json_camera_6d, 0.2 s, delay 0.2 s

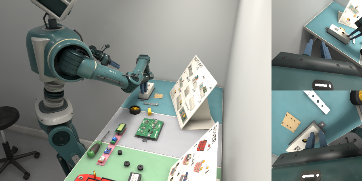R 51 3 1509, 1 89 45, -73 32 -60, 16. L -127 -170 1673, 82 46 33, 12 42 -90, 27. Base. Camera 732, -1 -89 -45
{"right": {"position": [0.051, 0.003, 1.509], "rotation": [0.681, 0.321, -0.658, -0.732, 0.316, -0.603], "gripper": 0.016}, "left": {"position": [-0.127, -0.170, 1.673], "rotation": [0.555, -0.778, -0.296, 0.116, 0.424, -0.898], "gripper": 0.027}, "base": [0.000, 0.000, 0.000]}

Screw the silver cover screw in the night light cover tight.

{"right": {"position": [0.051, 0.003, 1.509], "rotation": [0.998, -0.040, 0.054, 0.066, 0.447, -0.892], "gripper": 0.016}, "left": {"position": [-0.127, -0.170, 1.673], "rotation": [0.555, -0.778, -0.296, 0.116, 0.424, -0.898], "gripper": 0.027}, "base": [0.000, 0.000, 0.000]}
